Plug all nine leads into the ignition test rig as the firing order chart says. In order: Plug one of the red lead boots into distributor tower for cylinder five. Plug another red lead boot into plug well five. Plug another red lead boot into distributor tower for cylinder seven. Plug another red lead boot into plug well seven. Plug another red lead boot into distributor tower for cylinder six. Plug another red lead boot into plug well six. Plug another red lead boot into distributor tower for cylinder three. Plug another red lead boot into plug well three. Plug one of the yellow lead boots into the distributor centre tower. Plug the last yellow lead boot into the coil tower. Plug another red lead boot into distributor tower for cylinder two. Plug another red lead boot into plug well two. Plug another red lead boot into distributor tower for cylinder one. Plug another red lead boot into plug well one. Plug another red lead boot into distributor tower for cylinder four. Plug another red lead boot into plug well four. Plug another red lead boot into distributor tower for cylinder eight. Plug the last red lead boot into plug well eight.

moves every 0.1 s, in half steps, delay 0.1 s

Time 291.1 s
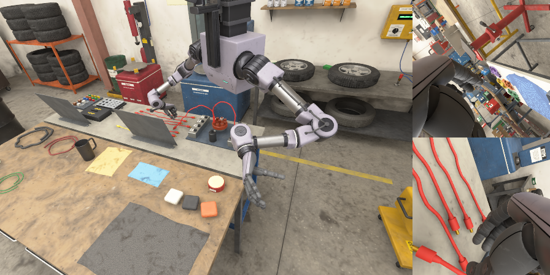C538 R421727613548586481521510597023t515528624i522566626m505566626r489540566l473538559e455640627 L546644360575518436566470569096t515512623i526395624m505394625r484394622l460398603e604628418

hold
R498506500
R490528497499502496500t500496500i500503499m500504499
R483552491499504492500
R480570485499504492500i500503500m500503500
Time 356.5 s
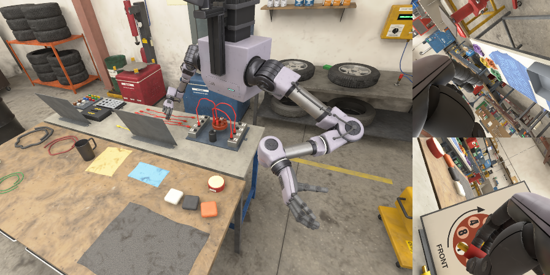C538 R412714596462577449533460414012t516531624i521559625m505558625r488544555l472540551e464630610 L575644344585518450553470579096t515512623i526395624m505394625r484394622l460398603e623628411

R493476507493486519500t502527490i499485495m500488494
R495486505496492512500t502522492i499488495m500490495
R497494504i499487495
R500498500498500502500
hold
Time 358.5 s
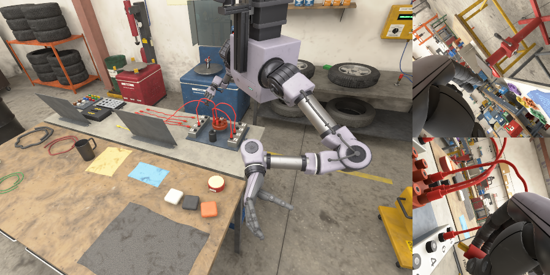C538 R497711633438571467504461408012t516531624i521558625m505558625r488544555l472540551e548631622 L538644334556518419581470550096t515512623i526395624m505394625r484394622l460398603e609629375

B484515460
B490510474
Rt502524491m500489495
Rt502522492m500490495
hold
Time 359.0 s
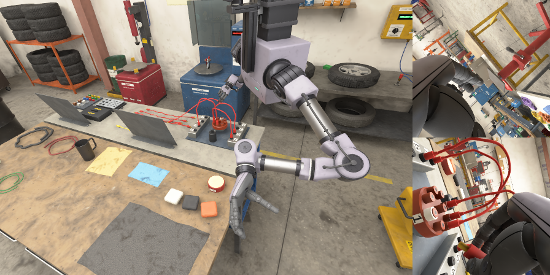C538 R513711636436571472496461408012t516531624i521558625m505558625r488544555l472540551e564631620 L530644334549518415585470543096t515512623i526395624m505394625r484394622l460398603e604628369

hold
hold
hold
hold
hold
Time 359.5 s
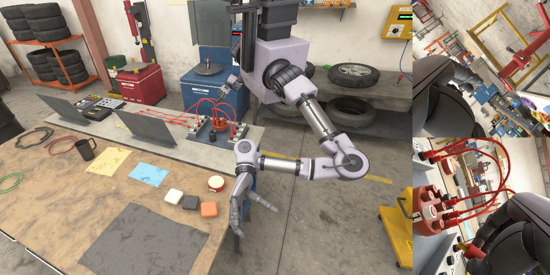C538 R513711636436571472496461408012t516531624i521558625m505558625r488544555l472540551e564631620 L530644334549518415585470543096t515512623i526395624m505394625r484394622l460398603e604628369

hold
hold
R500500498500500502500
R506502487501496508500
R514506472502490516500
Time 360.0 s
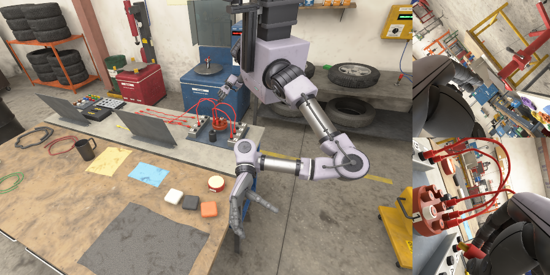C538 R514711635434570472498461408012t516531624i521558625m505558625r488544555l472540551e564631620 L530644334549518415585470543096t515512623i526395624m505394625r484394622l460398603e604628369

R528510462502486525500
R535508457504484529500
R541508456505482531500
R543506458507480533500t502524491
R543506458507480533500t502527489i499485494m500488494
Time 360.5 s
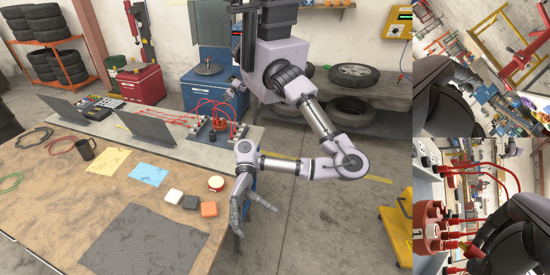C538 R522712624423553464521468408012t516531624i521558625m505558625r488544555l472540551e570634616 L530644334549518415585470543096t515512623i526395624m505394625r484394622l460398603e604628369

R543504458507482533500t502525491i499486495m500489495
R543504456507482535500t502522492i499488495m500490495
R543504458507482533500
R541504458505480533500t502524492i499487495m500489495
R537504455505480533500t501522492m500490495
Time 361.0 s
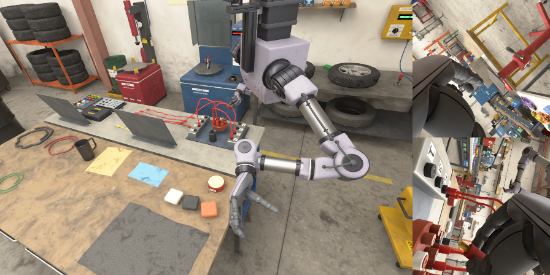C538 R533712612417531453544484412012t516531624i521558625m505558625r488544555l472540551e576636612 L530644334549518415585470543096t515512623i526395624m505394625r484394622l460398603e604628369

R526508447507480535500t502526490i499486494m500489494
R511512441507482533500t502524491i499487495
R473518435505488523500m500490495
R438522432502492512500t501522492
R421520437t502526491i499486495m500489495
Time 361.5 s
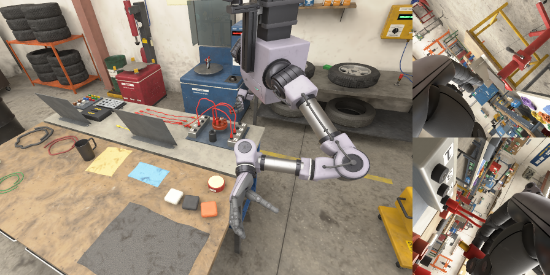C538 R531715596418513444557500418012t516531624i521558625m505557625r488544555l472540551e578640608 L530644334549518415585470543096t515512623i526395624m505394625r484394622l460398603e604628369

R423520446t502529489i499485494m500488494
R440518458t503532487i499483493m500486493
R456516469
R478510486
R492504497t501524491i499486495m500490495
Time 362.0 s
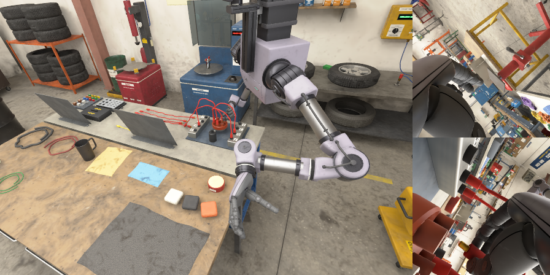C538 R516720586419513443557500418012t516531625i521558625m505557625r488544555l472540551e574645606 L530644334549518415585470543096t515512623i526395624m505394625r484394622l460398603e604628369

Rt501522492i499487495
hold
hold
hold
hold
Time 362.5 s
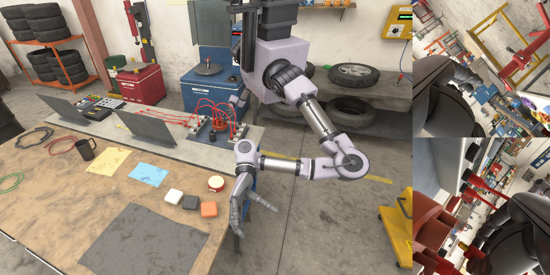C538 R516720586419513443557500418012t516531625i521558625m505557625r488544555l472540551e574645606 L530644334549518415585470543096t515512623i526395624m505394625r484394622l460398603e604628369

hold
Rt501523492
R500504500499500506500m500491495
R502512500498500516500
R502518498497500520500
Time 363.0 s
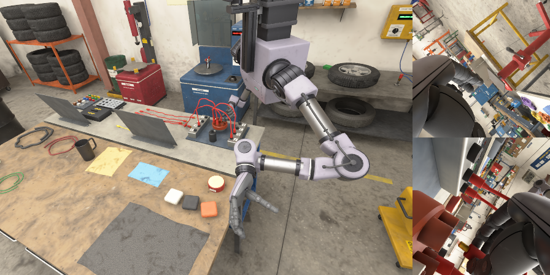C538 R517721586418509443557502418012t515531625i521558625m505558625r488544555l472540551e573647604 L530644334549518415585470543096t515512623i526395624m505394625r484394622l460398603e604628369

R500518498
R498516500499500504500t502522492
R500516502m500490496
R500514500
hold
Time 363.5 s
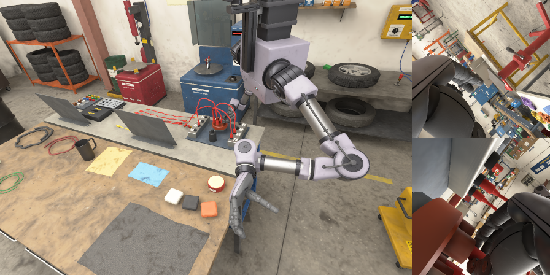C538 R517725586418503443557504418012t515531624i521558625m505558625r488544555l472540551e568654599 L530644334549518415585470543096t515512623i526395624m505394625r484394622l460398603e604628369

hold
Rt503526490i499486494m500489494
Rt503529489i499484494m500488494
Rt504532487i499483493m500486493
hold
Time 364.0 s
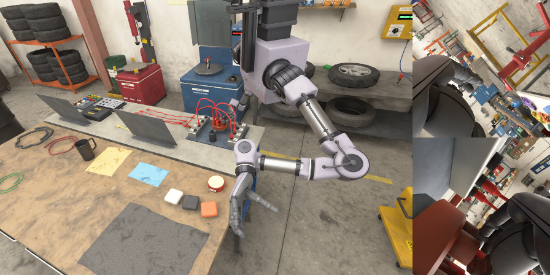C538 R517725586418503443557505418012t515531625i521558625m505557625r488544555l472540551e568654599 L530644334549518415585470543096t515512623i526395624m505394625r484394622l460398603e604628369

R502504500
R500508502
R500512502
R500512502
R500512502
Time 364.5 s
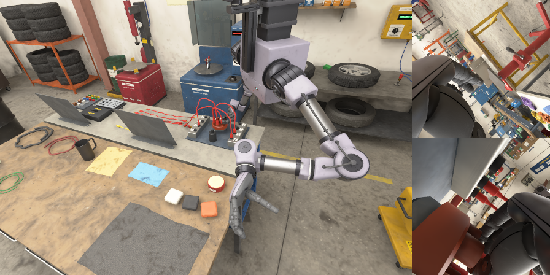C538 R516726586418503443557504418012t515531625i521558625m505558625r488544555l472540551e565655598 L530644334549518415585470543096t515512623i526395624m505394625r484394622l460398603e604628369

R499514504
R499514504
R499512504t504532486i499484493
R499508504
R499508504
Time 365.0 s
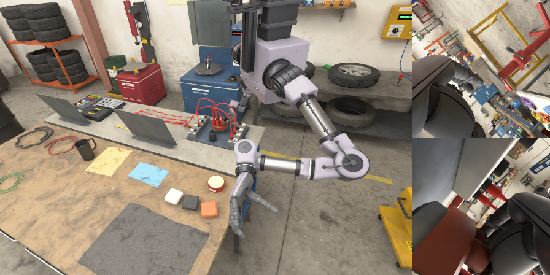C538 R517728586418503443557504418012t514532624i522559625m505558625r488544555l472540551e562657596 L530644334549518415585470543096t515512623i526395624m505394625r484394622l460398603e604628369

R500504502
R500496500
R500494498
hold
hold
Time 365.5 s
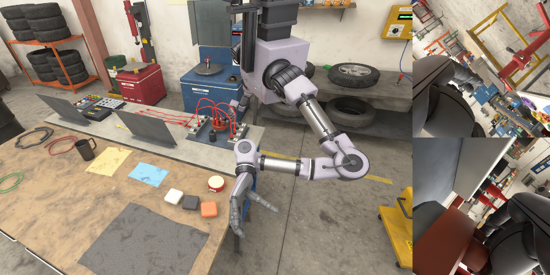C538 R517727586418504443557504418012t515532624i521559625m505558625r488544555l472540551e565656597 L530644334549518415585470543096t515512623i526395624m505394625r484394622l460398603e604628369

hold
hold
hold
hold
Rt502531486
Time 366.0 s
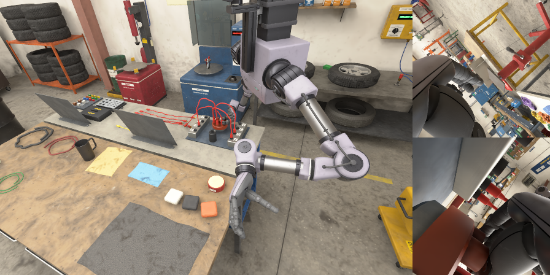C538 R517727586418504443557505418012t516532624i521559625m505558625r488544555l472540551e565656597 L530644334549518415585470543096t515512623i526395624m505394625r484394622l460398603e604628369

hold
hold
hold
hold
R500500500
hold
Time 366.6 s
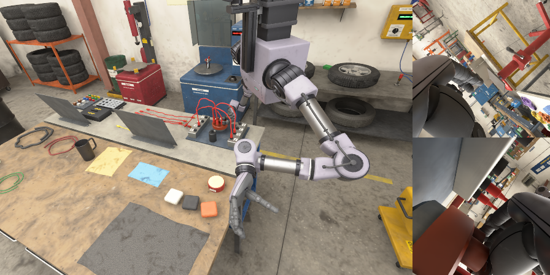C538 R517727586418504443557505418012t515532624i521559625m505558625r488544555l472540551e564656597 L530644334549518415585470543096t515512623i526395624m505394625r484394622l460398603e604628369

Rt501531486i499484494m500486493
hold
hold
hold
hold
hold
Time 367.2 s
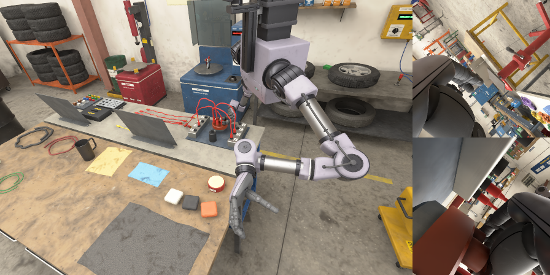C538 R517727586418504443557504418012t515532624i521559625m505558625r488544555l472540551e564656597 L530644334549518415585470543096t515512623i526395624m505394625r484394622l460398603e604628369

hold
Rt500518494i499491497m500492496
Rt500502500i500499500m500499500
Rt500499500i500501500m500501500
hold
Rt500500499i500501500m500501500
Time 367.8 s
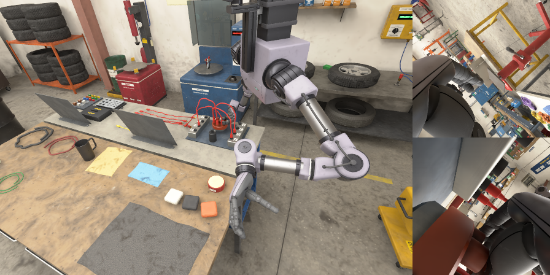C538 R517727586418504443557504418016t515530625i522560626m505560625r488544555l472540551e564656597 L530644334549518415585470543096t515512623i526395624m505394625r484394622l460398603e604628369

Ri500501500m500501500
Rt499496500i500504500m500504500
Ri501505500m500505500r500498504l500499504
Rt500498500r500499505
Rt500501500r500497507l500499505
R507496505r500498507l500499504
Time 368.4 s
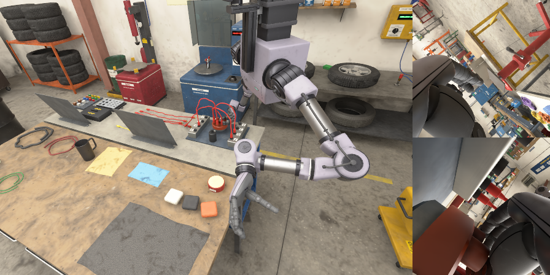C538 R516727586418504443557505418024t515526624i522566626m505565625r488542559l473539555e565656597 L530644334549518415585470543096t515512623i526395624m505394625r484394622l460398603e604628369

R520486515l500499504
R540478528
R560476544r500500501
R565476550504494499500
R555472553512484500500
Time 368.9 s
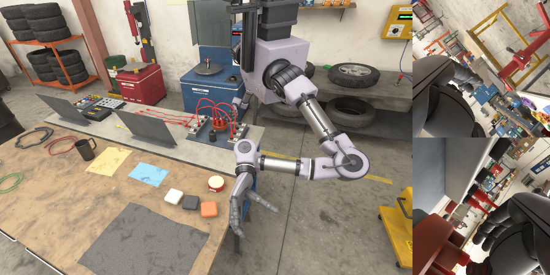C538 R526723593418504443557505418023t515527624i522566626m505565625r489540566l473538559e569651601 L530644334549518415585470543096t515512623i526395624m505394625r484394622l460398603e604628369

R537470552518474501500
R525474550520470501500
R515482547522468499500
R509488544520468499500
R506490543520468499500
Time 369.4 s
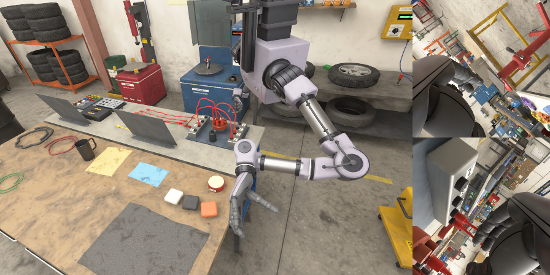C538 R535717605434516427575517436023t515527624i522566626m505565625r489540566l473538559e567640612 L530644334549518415585470543096t515512623i526395624m505394625r484394622l460398603e604628369

R504490543520468501500
R504492543520468501500
R504494543520468499500
R501494545520468499500
R499494546520468499500
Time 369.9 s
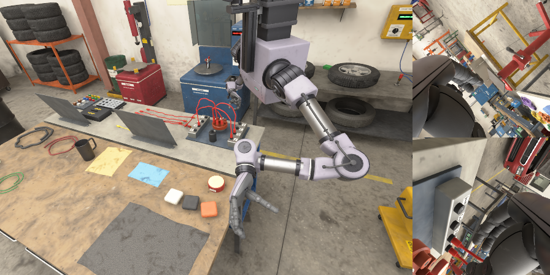C538 R537716616457530415590526464023t515527624i522566626m505565625r489540566l473538559e559633620 L530644334549518415585470543096t515512623i526395624m505394625r484394622l460398603e604628369

R499496544520468499500
R501496545520466499500
R499496544520466501500
R499498546520466501500
R499498546518468501500
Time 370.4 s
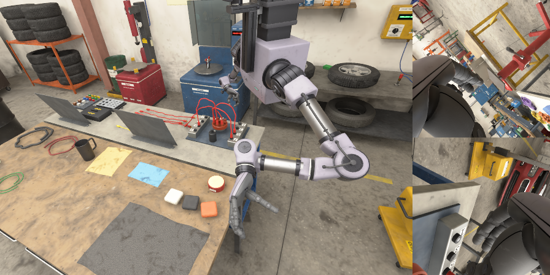C538 R538715628483546413595530497023t515527624i522566626m505565625r489540566l473538559e552626624 L530644334549518415585470543096t515512623i526395624m505394625r484394622l460398603e604628369

R499498546518468499500
R499498546520468499500
R499500548520466499500
R499500548518466499500
R499500546518468501500
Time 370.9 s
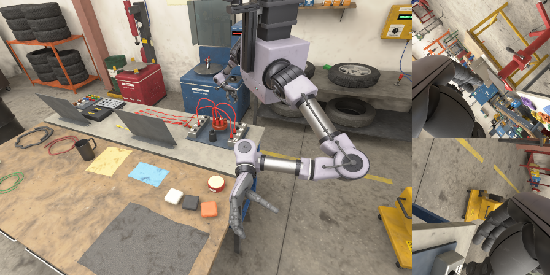C538 R539716641509560421591527531023t515527624i522566626m505565625r489540566l473538559e546621627 L530644334549518415585470543096t515512623i526395624m505394625r484394622l460398603e604628369

R499500548518468501500
R500500551518466499500
R499502548518466499500
R499502548518466501500
R500502551518466501500
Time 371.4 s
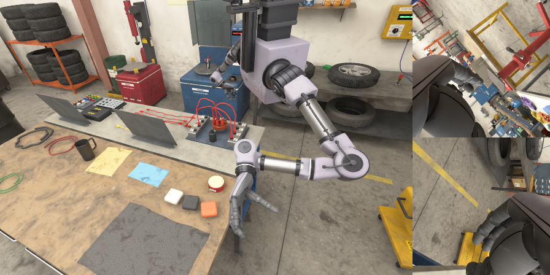C538 R540716654530572437577520560023t515527624i522566626m505565625r489540566l473538559e543617629 L530644334549518415585470543096t515512623i526395624m505394625r484394622l460398603e604628369

R500502551518466499500
R503504549518466499500
R503506545516468500500
R504504543516472500500
R503502535512478500500
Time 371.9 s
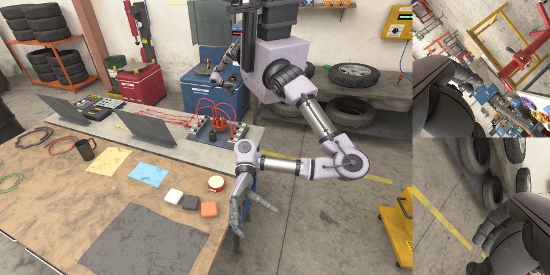C538 R541717668546579460556509582023t515527624i522566626m505566625r489540566l473538559e541614629 L530644334549518415585470543096t515512623i526395624m505394625r484394622l460398603e604628369

R501502520508484499500
R500502510
hold
hold
hold
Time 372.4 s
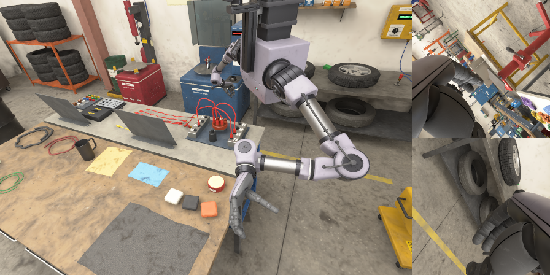C538 R541718672550581468548505588023t515527624i522566626m505565625r489540566l473538559e541614630 L530644334549518415585470543096t515512623i526395624m505394625r484394622l460398603e604628369

B500500502
B499500510
B498499523
B497498536
B496497547
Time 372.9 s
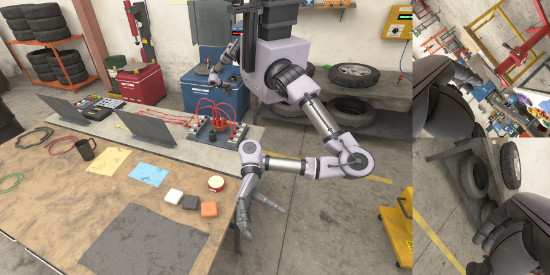C538 R532718671551581471543505590023t515527624i522566626m505565625r489540566l473538559e534614628 L540644332554518418583470548096t515512623i526395624m505394625r484394622l460398603e612628372

B495497557
B494497566
B493496573
B493496576
B493496579
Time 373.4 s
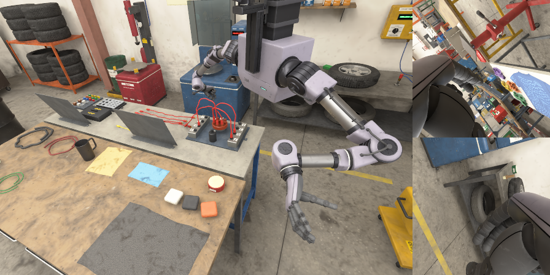C538 R493718660557581485520505598023t515527624i522566626m505566625r489540566l473538559e506614619 L583644333572518433569470566096t515512623i526395624m505394625r484394622l460398603e643628389

B494496579
B494496578
B494496574
R502500500 B494496566
B494497559
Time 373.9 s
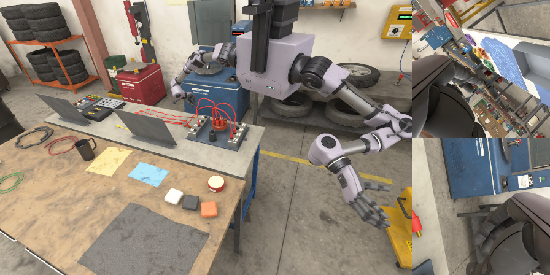C538 R454718636559581500493505600023t515527624i522566626m505565625r489540566l473538559e477614600 L628644346587518455549470582096t515512623i526395624m505394625r484394622l460398603e672628416

B495498549
B497498537
B498498525
B499499512
hold
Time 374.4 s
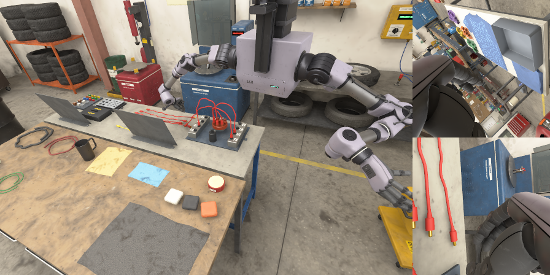C538 R439718623558581508481505598023t515527624i522566626m505565625r489540566l473538559e466614590 L647644356592518466538470587096t515512623i526395624m505394625r484394622l460398603e682628430

hold
hold
hold
hold
R503508496502492502500t500498500i500502500m500503500
R505516491504484503500t500497500i500503500m500504500
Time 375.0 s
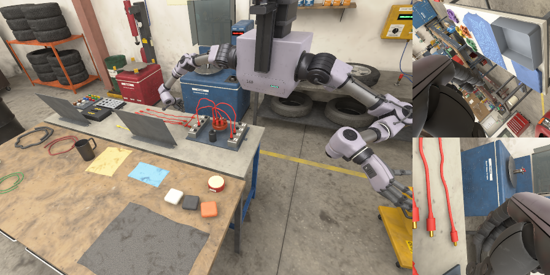C538 R439718623558581508481504598024t515527624i522566626m505566625r489540566l473538559e467614590 L647644355592518466538470587096t515512623i526395624m505394625r484394622l460398603e682628430

R511524483505478505500
R513528482505474507500
R513528484505474507500
R514524486505474505500
R510518487503480505500
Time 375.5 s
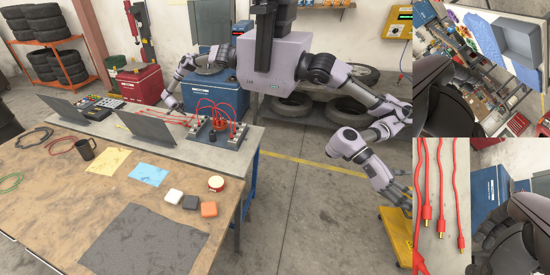C538 R442724620551583523460499592030t515525624i522569626m505569625r489540566l473538559e469615591 L647644355592518466538470587096t515512623i526395624m505394625r484394622l460398603e682628430

R507512491501486504500
hold
R502502498
R500500500500498500500
hold
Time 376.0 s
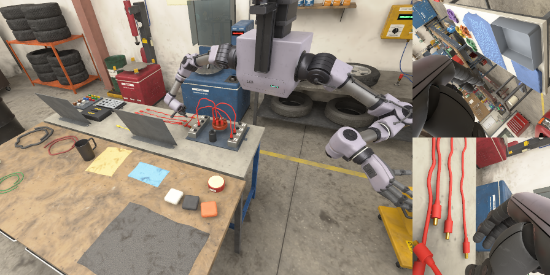C538 R443727618547584528452497588030t515525624i522569626m505569625r489540566l473538559e470615592 L647644355592518466538470587096t515512623i526395624m505394625r484394622l460398603e682628430

R500500500500500500500
R500500498500502500500
R505498491500508500500
R509498483500514502500
R512496474500522502500
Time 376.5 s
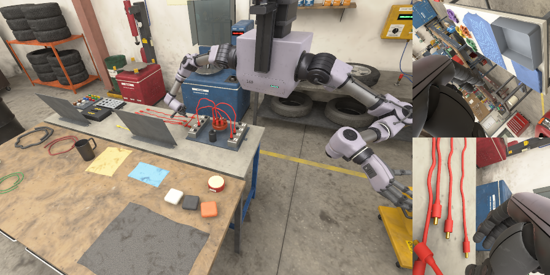C538 R444726617547584527455497589030t515525624i522569626m505569625r489540566l473538559e470615592 L647644355592518466538470587096t515512623i526395624m505394625r484394622l460398603e682628430

R515494466500528502500
R516494464500530502500
R515496468500528502500
R512498472500522502500
R509498479498516502500
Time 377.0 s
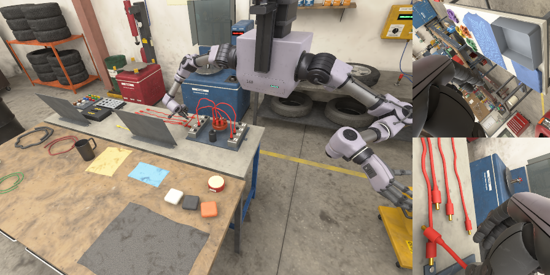C538 R448725608550585515477496597030t515525624i522569626m505569625r489540566l473538559e469616591 L647644355592518466538470587096t515512623i526395624m505394625r484394622l460398603e682628430

R506498489498510500500
R502498498500504500500
hold
hold
B500499500
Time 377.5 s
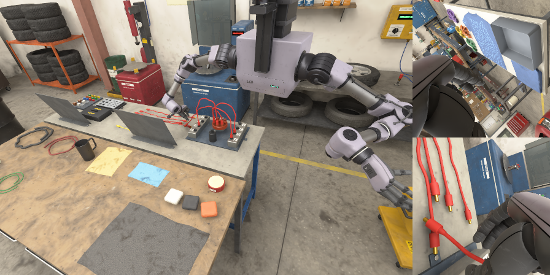C538 R449725606551585512483496598030t515525624i522569626m505569625r489540566l473538559e469616591 L647644355592518466538470587096t515512623i526395624m505394625r484394622l460398603e682628430

B497491500
B493476500
B489462500
B486455500
B487458500
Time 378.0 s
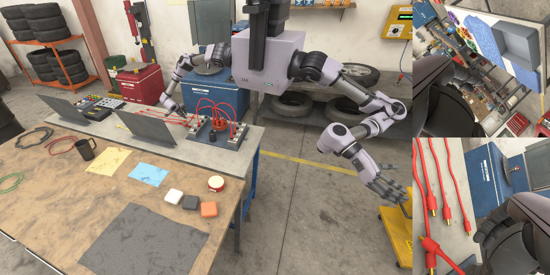C538 R440725617551585512483496598030t515525624i522569626m505569625r489540566l473538559e460616602 L638644366592518466538470587096t515512623i526395624m505394625r484394622l460398603e673628441

B491469500
B496486500
hold
hold
hold
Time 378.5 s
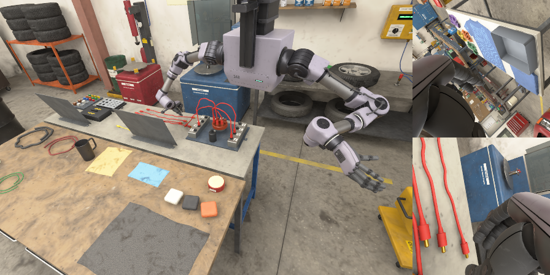C538 R435725623551585512483496598030t515525624i522569626m505569625r489540566l473538559e455616608 L634644373592518466538470587096t515512623i526395624m505394625r484394622l460398603e668628448

hold
hold
hold
R507502495500506500500
R514502486500514502500
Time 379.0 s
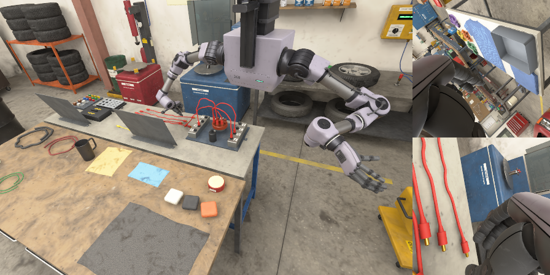C538 R435725623551585511484496599030t515525624i522569626m505569625r489540566l473538559e455616608 L633644373592518466538470587096t515512623i526395624m505394625r484394622l460398603e668628448

R523504479500522502500
R526504478500526502500
R526506478500524500500
R526506478500522500500
R521504481500520500500
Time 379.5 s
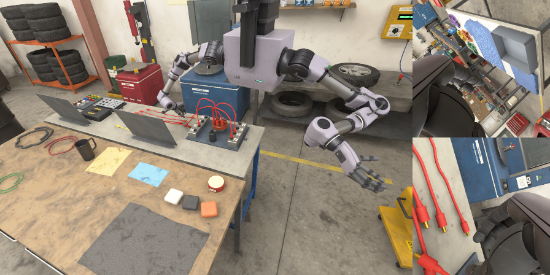C538 R442726617551586501505496600030t515525624i522569626m505569625r489540566l473538559e457618609 L633644373592518466538470587096t515512623i526395624m505394625r484394622l460398603e668628448

R514502488500514500500
R507500493
hold
R500500500
hold
R501500496500502500500
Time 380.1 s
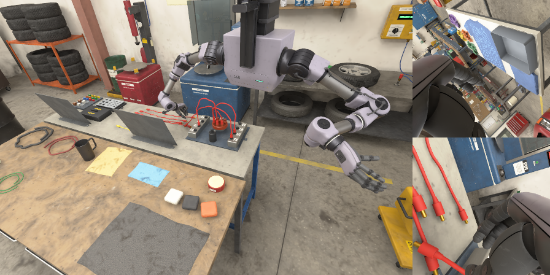C538 R444727615551586498511496599030t515525624i522569626m505569625r489540566l473538559e457619609 L633644373592518466538470587096t515512623i526395624m505394625r484394622l460398603e668628448

R507498481498506498500
R514496464497508493500
R519496454497510491500
R519496458497510491500
R512496476
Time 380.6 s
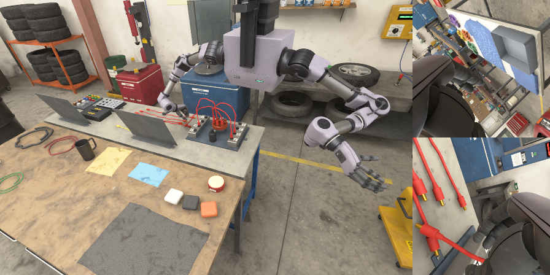C538 R447726607554584493518497598030t515525624i522569626m505569625r489540566l473538559e457621608 L634644373592518466538470587096t515512623i526395624m505394625r484394622l460398603e668628448

hold
hold
hold
B499496500
B495484500
B491469500
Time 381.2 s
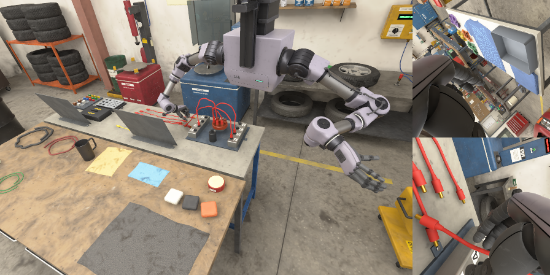C538 R447726607555583492519497598030t515525624i522569626m505569625r489540566l473538559e456621610 L632643374592518466538470587096t515512623i526395624m505394625r484394622l460398603e667628450

B488458500
B487455501
B489462501
B493475500
hold
